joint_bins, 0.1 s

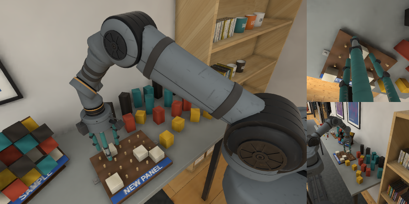R joints -64 44 56 80 -14 52 -64, 546 295 42, 0 0 -100, 95 -32 0, 72. Torso joints 833. Base. Camera 89 398 557, 65 -49 -57, -63 -77 -5

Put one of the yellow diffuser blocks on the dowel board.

128 128 125 129 127 130 127 144 128 128 128 128
